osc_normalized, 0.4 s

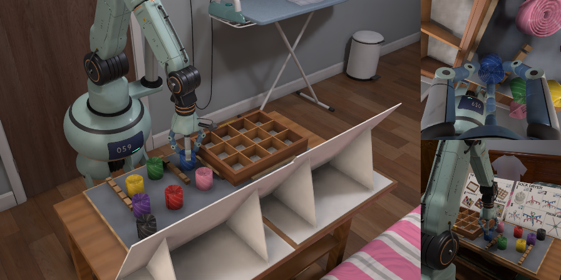R 361 64 70, 0 0 -100, 0 -100 0, 45, tips 0 -31 146, 27 16 146, -26 15 146. Base. Camera 1299 -524 869, -67 48 -56, 59 80 -1

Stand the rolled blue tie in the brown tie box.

[0.000, 0.000, 0.037, 0.000, 0.000, 0.000, 0.59, 0.000, 0.006, 0.000, -0.008, -0.004, -0.001, 0.009, -0.007, -0.002, 0.000, 0.000, 0.000]
